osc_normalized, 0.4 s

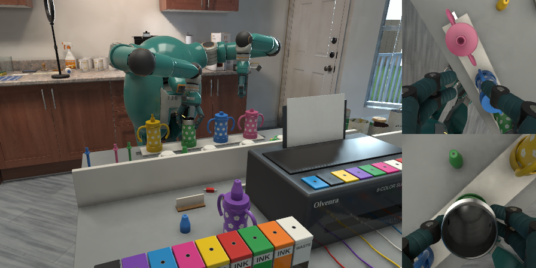R 295 -48 102, 15 -20 -97, -81 -59 0, 49, tips 0 -33 145, 12 32 146, -12 34 146. L 347 204 221, 2 0 -100, 71 -70 2, 30, tips 0 24 146, 12 -24 147, -12 -23 146. Base. Camera 1288 -659 491, -78 53 -35, 56 83 0

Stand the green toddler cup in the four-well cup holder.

[-0.003, 0.000, 0.060, 0.000, 0.000, 0.000, 0.11, 0.000, -0.155, 0.039, 0.000, 0.128, 0.023, 0.000, 0.135, 0.026, 0.469, -0.027, -0.143, -0.002, 0.005, -0.081, -0.20, 0.000, 0.118, 0.000, 0.000, -0.114, 0.000, 0.000, -0.120, 0.003, 0.000, 0.000, 0.000]
